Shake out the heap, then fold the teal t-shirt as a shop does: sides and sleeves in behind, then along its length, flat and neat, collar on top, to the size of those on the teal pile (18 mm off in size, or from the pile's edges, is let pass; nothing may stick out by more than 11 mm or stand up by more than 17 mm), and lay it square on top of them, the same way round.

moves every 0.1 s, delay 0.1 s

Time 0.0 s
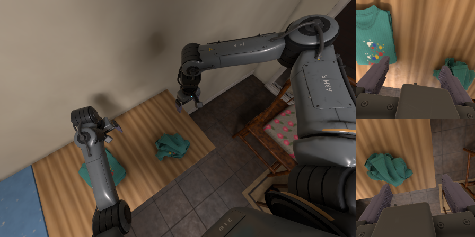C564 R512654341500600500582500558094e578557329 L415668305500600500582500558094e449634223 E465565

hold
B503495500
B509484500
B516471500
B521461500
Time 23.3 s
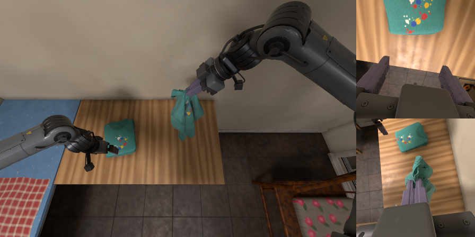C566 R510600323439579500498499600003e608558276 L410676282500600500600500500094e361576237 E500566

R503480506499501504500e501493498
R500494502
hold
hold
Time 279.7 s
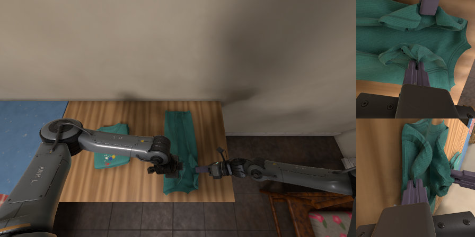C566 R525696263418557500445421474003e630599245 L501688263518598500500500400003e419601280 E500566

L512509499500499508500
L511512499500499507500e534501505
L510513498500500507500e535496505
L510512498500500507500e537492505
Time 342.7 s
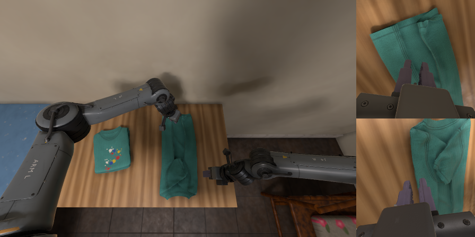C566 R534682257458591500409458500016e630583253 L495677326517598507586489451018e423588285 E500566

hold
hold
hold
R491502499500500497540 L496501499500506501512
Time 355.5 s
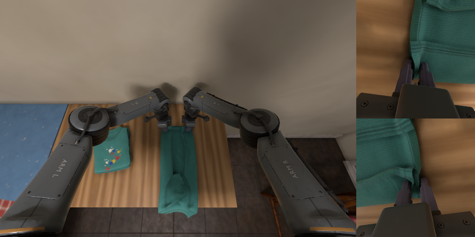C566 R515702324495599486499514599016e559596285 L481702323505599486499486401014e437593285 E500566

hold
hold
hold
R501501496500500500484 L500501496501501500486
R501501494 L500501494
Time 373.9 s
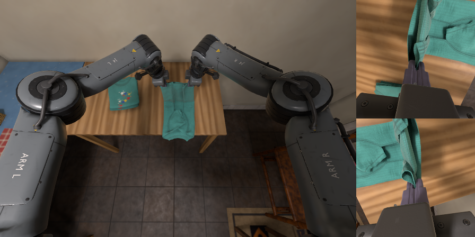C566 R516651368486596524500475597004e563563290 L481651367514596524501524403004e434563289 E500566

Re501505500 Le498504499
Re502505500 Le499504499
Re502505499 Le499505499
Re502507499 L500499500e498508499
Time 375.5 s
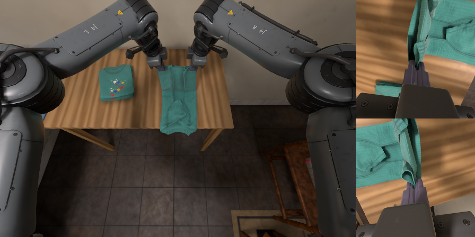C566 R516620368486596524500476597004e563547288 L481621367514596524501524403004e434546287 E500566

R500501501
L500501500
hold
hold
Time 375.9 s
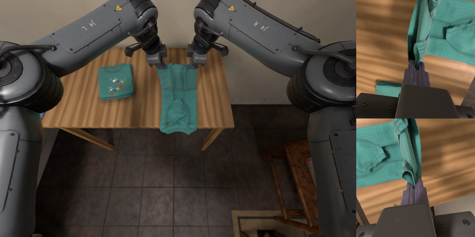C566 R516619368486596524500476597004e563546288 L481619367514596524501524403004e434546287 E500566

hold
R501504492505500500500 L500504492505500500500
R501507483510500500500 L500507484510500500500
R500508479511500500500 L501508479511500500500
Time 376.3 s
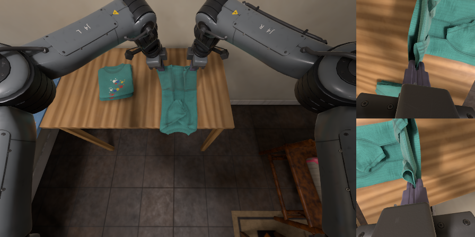C566 R516621365487594531500468595004e573546287 L481621364514594531501531405004e425546286 E500566

R500507480511500500500 L501507480511500500500
R501507481511500500500 L501507481511501500500
R500507480511499500500 L502508480511501499500
R500507480511499500500 L501508480511500500500
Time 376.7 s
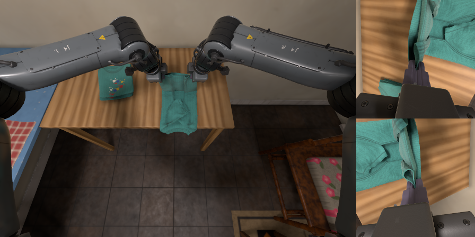C566 R516624356486587547499453588004e586547284 L482624355514587547500547412004e412547283 E500566

R501508481511500500500 L500508480511500500500
R501511482510500501500 L501511481510500500500
R501515481509500501500 L501514482509501500500
R501516482509500500500 L501515482509501500500
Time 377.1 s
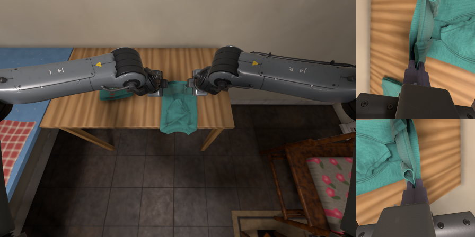C566 R517629347486579560500440580004e593550282 L482629346514579560500560420004e406551281 E500566

R500515482510499500500e507507498 L500515482510500499500
R500515482509499500500 L500516482510500499500e496510500
R501515482509500501500 L501516482509501500500e498507500
R501515482509500501500 L501514483509501500500
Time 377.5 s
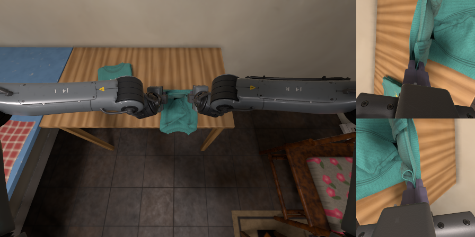C566 R517635339485570570500429570004e596553282 L483635338515569571500571430004e403554281 E500566

R501515482509499500500 L501515482509500500500
R501515484508499500500 L501515483507500499500
R501515487507500500500 L501516486506501499500
R500516488506500500500 L500515489506501500500
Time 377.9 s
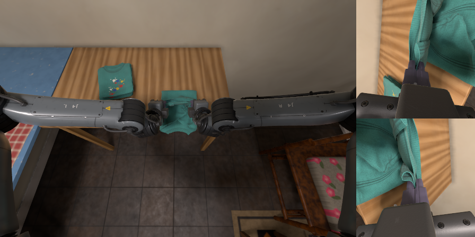C566 R518642332484561578500421561004e597560282 L483642331516561578500579439004e403560281 E500566

R499515488506499501500 L500515488506501500500
R500515487506499501500e494501503 L501515487506500499500e509502504
R501515488506499500500e487495504 L502516487506500499500
R500515488506499500500e480493508 L501515488506501500500
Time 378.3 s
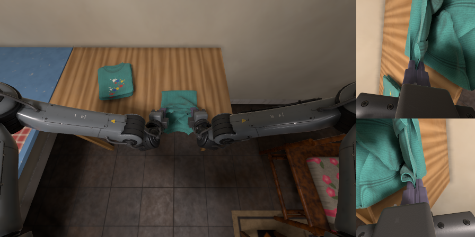C566 R518649326483553583500416554004e594561284 L483649325517553583501584446004e407561283 E500566

R500514488505500500500e473492509 L500513489505501500500
R500508493503500500500e481494506 L499508493503500500500
hold
hold
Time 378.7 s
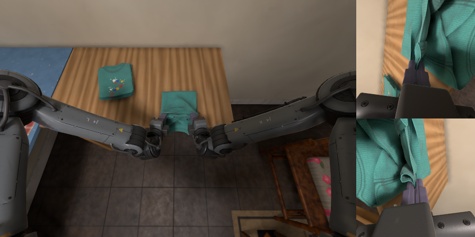C566 R518652323483549585499413550004e587559286 L483652322517549585500587450004e414559286 E500566

hold
R500500500
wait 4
R500500500
hold
hold
R500503498501500500500 L501503498501500500500
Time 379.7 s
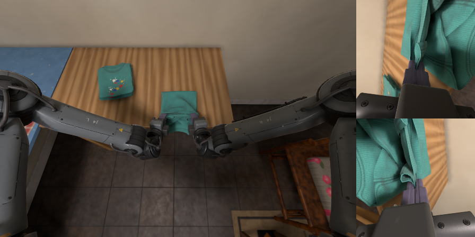C566 R518653323483549585500413550004e587559286 L483652322517549585500587450004e414559285 E500566

R500507495503500500500 L501507495503500500500
R500510493504500500500e473497507 L500510493504500500500
R500510493504500500500e468498508 L500510493504500501500
R501511493503501500500e465502506 L500512493503500501500e524506505
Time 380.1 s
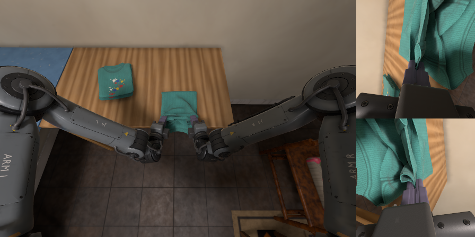C566 R518657320482545587500411546004e576557288 L484656320517545588500589454004e423559288 E500566

R500510493503501500500e467509505 L499512493503500500500e529507505
R499509493503500500500e479516503 L500509494504500500500e526509504
R500510494504500500500e491518502 L501509493503500500500e514515502
R500508495e498515501 L500507494502499500500e504514501
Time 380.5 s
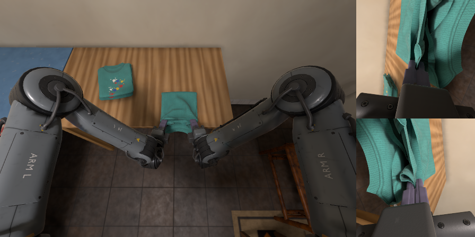C566 R518661318482541590500409542004e565562290 L483661316518541589500591458004e434562289 E500566

L500503498
R499500500501500500500 L500500501501500500500
hold
hold
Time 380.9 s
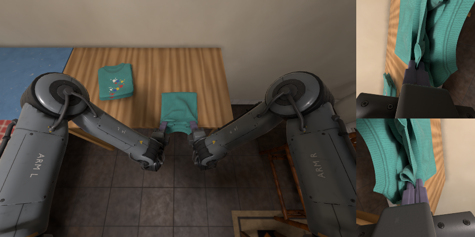C566 R518662317483540590500409540004e565564290 L484662316517540590500591460004e435564289 E500566

hold
hold
hold
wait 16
R500502497499499500500e492500500 L500502497499501500500
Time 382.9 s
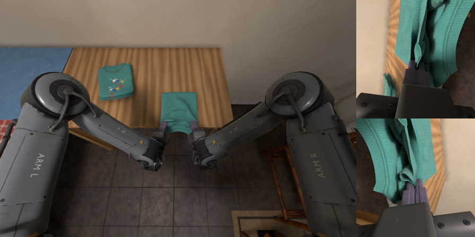C566 R518662317483540590500409540004e565564290 L484662316517540590500591459004e434564289 E500566

R500504495497498501500e480499500 L500504494497502499500e518497500
R500503495e477504500 L500505493497502499500e531504500
R501501497499500500500e481509499 L501501496498501500500e534508498
R501501498499500500500e489507499 Le521508498
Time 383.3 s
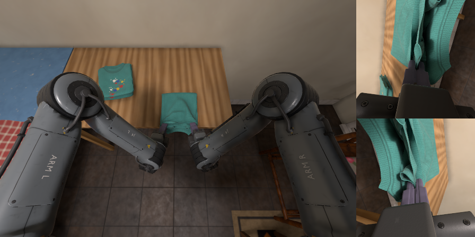C566 R518664315480543588500410544004e554565290 L484664313521543588500590456004e447564289 E500566

R499501499e498505500
hold
L500499500
hold
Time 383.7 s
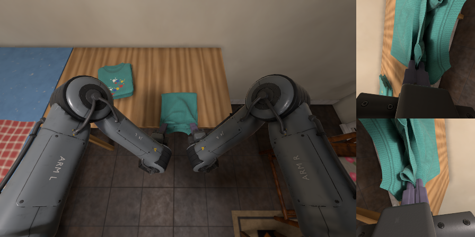C566 R518663315480543588500410544004e554565290 L484663313520544588500590456004e447566289 E500566

L500500500
hold
hold
hold
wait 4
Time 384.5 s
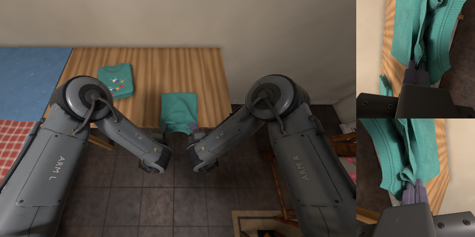C566 R518663315480543588500410544004e554565290 L484663313520544588500590455004e448566289 E500566

hold
hold
R500500500500500500513 L500500500500500500513
hold
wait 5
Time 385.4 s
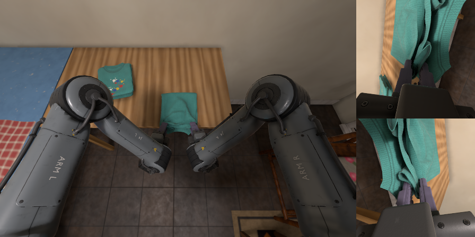C566 R518663315480543588500410544017e554565290 L484663313520544588500590456017e448566289 E500566

hold
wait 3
B492500500
B477500500
B462500500
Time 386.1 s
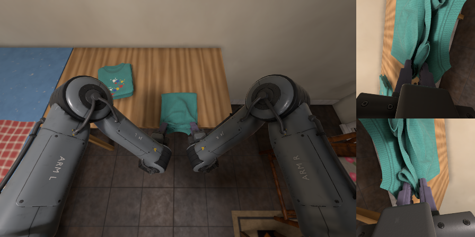C565 R518663315480543588500410544017e554565287 L484663314520543588500590456017e448566287 E500566

B454500500
B454500500
B463500500
B478500500
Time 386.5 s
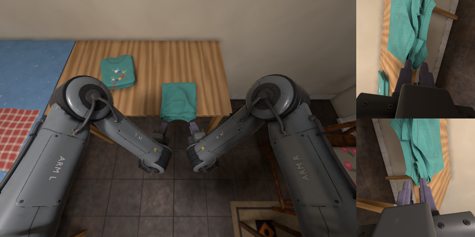C566 R518663314480543588500410544017e554565288 L484663313520544588500590455017e448566288 E500566

hold
hold
hold
hold
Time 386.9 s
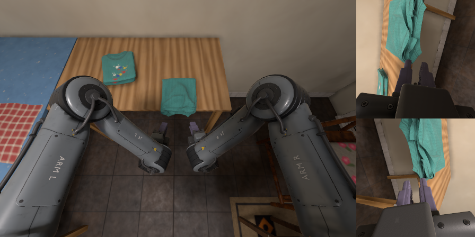C566 R518663315480543588500410544017e554565290 L484663314520543588500590456017e448566289 E500566

hold
hold
hold
hold
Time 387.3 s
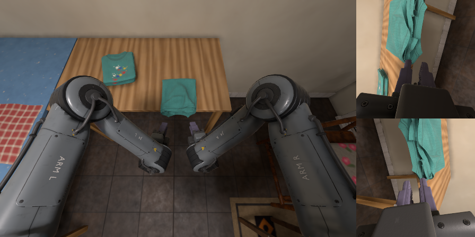C566 R518663315480543588500410544017e554565290 L484663314520544588500590456017e448566289 E500566

hold
hold
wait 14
Re503501500 Le496502500
R500499500e506503500 L500499500e494503501
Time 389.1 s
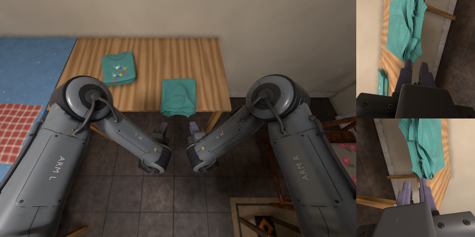C566 R518663315480543588500410544017e554565290 L484663313520544588500590456017e447566289 E500566

Re508504500 Le492504501
Re510505500 Le490505501
Re511506500 Le488507501
Re513507500 Le487509500
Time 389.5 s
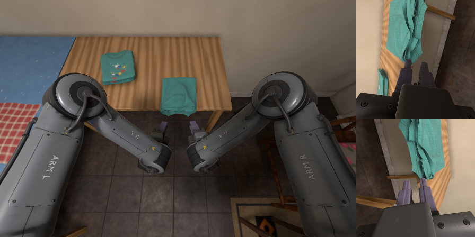C566 R518659315480543588500410544017e558563290 L484659313520544588500590456017e443564289 E500566

Re515509500 Le485510500
Re517511500 Le482512500
Re519513499 Le481515500
Re520516499 Le480517499
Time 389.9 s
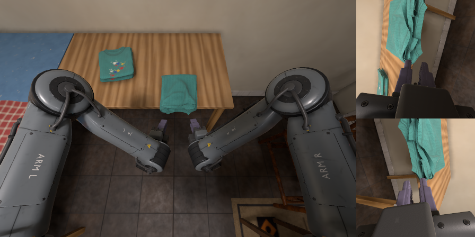C566 R518652315480543588500410544017e566561290 L484652313520544588500590455017e435563289 E500566

Re521518498 Le478520498
Re523521498 L500500500e476523498
Re524524497 Le474527497
Re525528496 Le470533495
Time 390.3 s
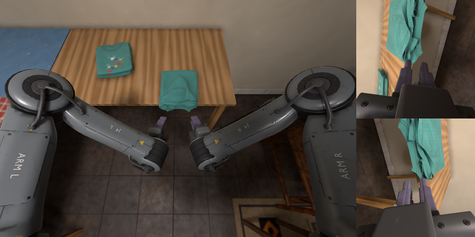C566 R518644314480543588500410544017e576562289 L484644313520544588500590455017e425565288 E500566

Re526533495 Le464538492
R499500500e531538493 L500500500e462543489
Re536544489 Le464547486
Re535548486 L501500499e468550484
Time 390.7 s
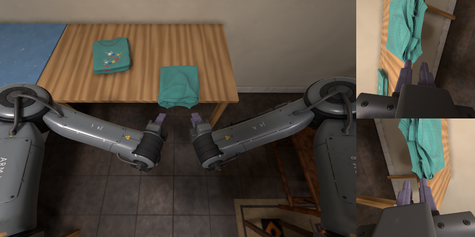C566 R518636315480544588500410544017e590571285 L484636314520544588500589455017e409576283 E500566

Re530550484 Le473551482
Re525549483 L501500499e479550482
Re519546483 Le485546482
R500500500e513540485 Le490539484
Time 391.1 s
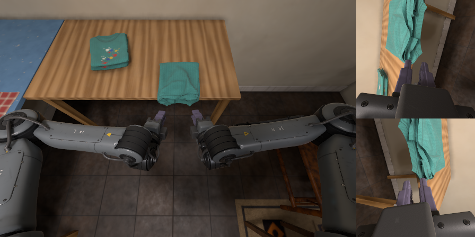C566 R518630315481544588500410545017e601587278 L484630314520544588500589455017e399592275 E500566

Re508531488 L500500500e494530488
Re505522491 L500500500e497520492
Le499510496
hold
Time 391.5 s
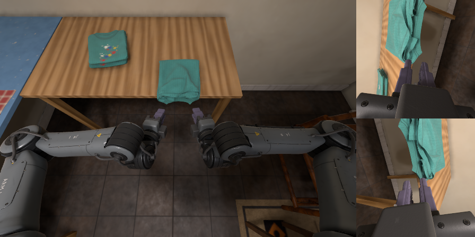C566 R518627315480544588500410544017e604594274 L484627314520544588500590456017e397599271 E500566

hold
R500503504504502499540e496497503 L500503505503498501540e504489507
R500506508507504499540e493494507 L499505510507496501540e509481513
R501506511508505498540e491492508 L499505512509495501540e510483513
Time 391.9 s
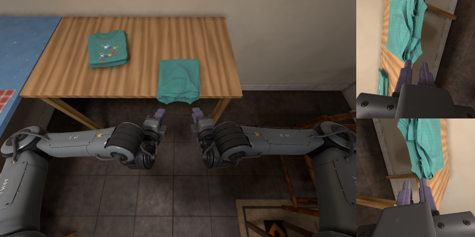C566 R518628316483540590500409541017e602593275 L484628315518541590500591459017e399595274 E500566

R501506511508505498540e490492508 L498506513508495502540e510488510
R501506510508505498540e489492509 L498507511508495502540e511490509
R500506510508505498540e488493509 L498506511508495502540e512491509
R501506510508505499540e487493508 L499506512508495502537e513491509
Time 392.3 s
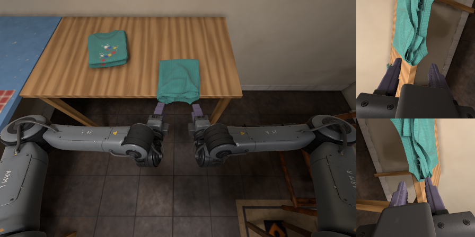C566 R518630321491529595500404529048e597590279 L483630320510529595500596471061e404590278 E500566

R501506511507504499538e486493508 L499506512507495501500e513491509
R501505514504503499500e487489508 L499504514504497500500
R500503517e488483509 L499503517
R499503518e487479510 L500503519
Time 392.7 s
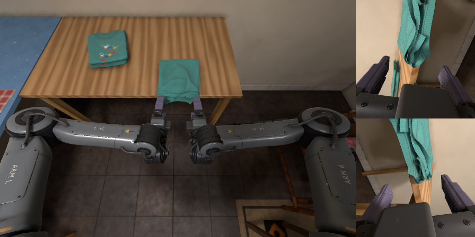C566 R519633326497520598500402520094e591584283 L482632326504521598501598479094e409584283 E500566

R500503519e484477510 L501503519
R500503518e482471510 L500503518
R500502517e481469509 L500502517e518470508
R501501510 L500501511e511479504
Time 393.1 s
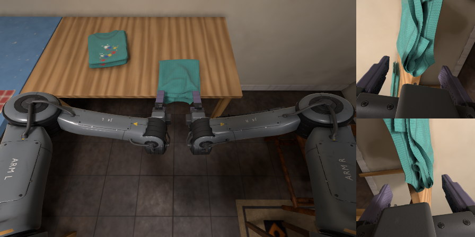C566 R518634335497520598500402520094e583572287 L482634335504520598501598479094e418571287 E500566

Le503493501
R500501499
hold
hold
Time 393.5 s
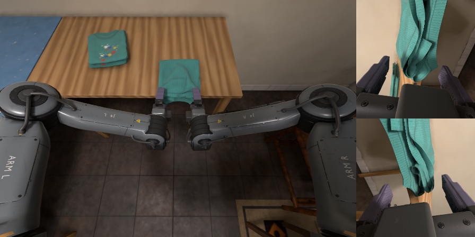C566 R518634336497521598500402521094e583571287 L482634336504521598501598479094e419569287 E500566

hold
R500501506 L500501506
R500502513 L500502513500500501500
R500501517 L500501517
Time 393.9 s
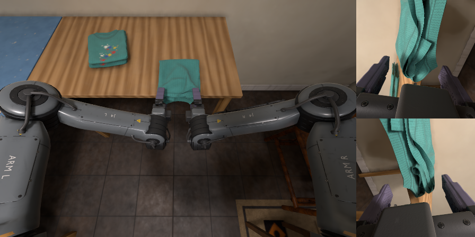C566 R518634338497521598500402521094e579566289 L482634338504521598500598479094e423565288 E500566

R500501517 L499501517
R500501516 L499502515
R500501514 L500501514
R500500509 L500500509
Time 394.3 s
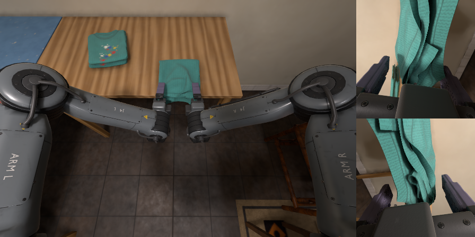C566 R518635346497520598500402520094e569556289 L482635345504521598500598479094e433555289 E500566

R500500503
L500501499
hold
hold
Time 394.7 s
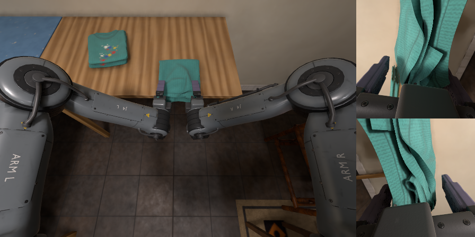C566 R518635347497521598500402521094e568555289 L482635347504521598500598479094e433554289 E500566

hold
R500501498500499500476 L500501499500500500476
R500502497 L500502497
R501502497 L500502496
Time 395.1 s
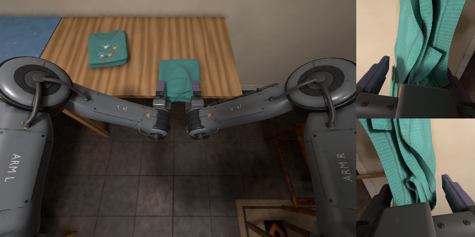C566 R518635347496521598500402521094e568554289 L482635347503521598500598479094e433555289 E500566

R501502497 L500502497
R500502497 L500502497
R500503497 L500502497
R500502498
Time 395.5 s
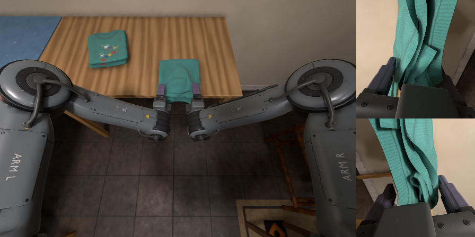C566 R519636345496521598500402521070e569556289 L482636345504521598500598479070e432557289 E500566

R500500499
hold
hold
hold
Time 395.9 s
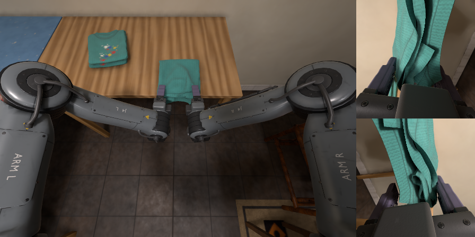C566 R519636345496521598500402521070e569557289 L482636345504521598500598479070e432557289 E500566

R500501499500500500478 L500500499500499500490
R500501498 L500501498501499500490
R500501497 L500502497500500500490
R500501497 L500501497500500500490
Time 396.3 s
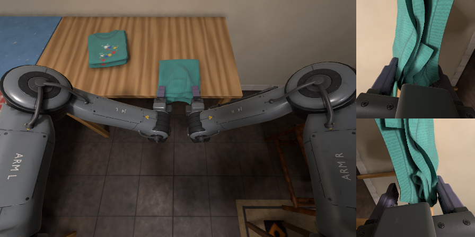C566 R519636344496521598500402521061e570558289 L482636344503521598500598479060e430559289 E500566

R500501498 L500501497500500500490
R500501498499501499500 L500501497500500500490
R500502497 L500501498500500500490
R500502498500500500500 L500501498
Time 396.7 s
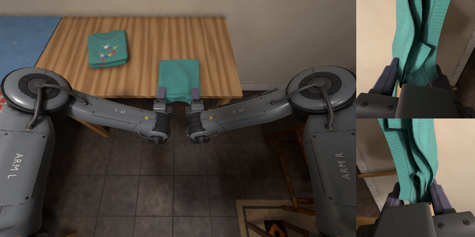C566 R519637343497521598499402521048e572561289 L482637343503521598500598479060e429561289 E500566

hold
R500500499 L500500499500500500497
R500500499
hold
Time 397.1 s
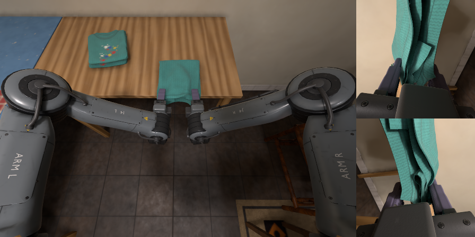C566 R519637343497521598500402521048e572561289 L482637343503521598500598479050e428562289 E500566

hold
hold
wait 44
R500501499 L500501499
R500501497 L500502498
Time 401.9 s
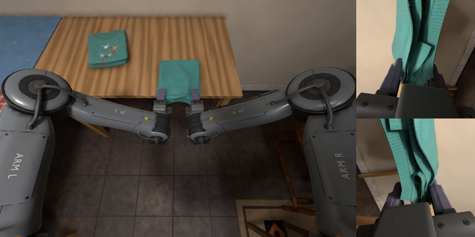C566 R518637343497521598500402521048e572561289 L482637343503521598500598479047e428562289 E500566

R500501495 L500502497500501499500
R500501495 L500501495
R500500495 L500500494500500500500
R500500495 L500500494
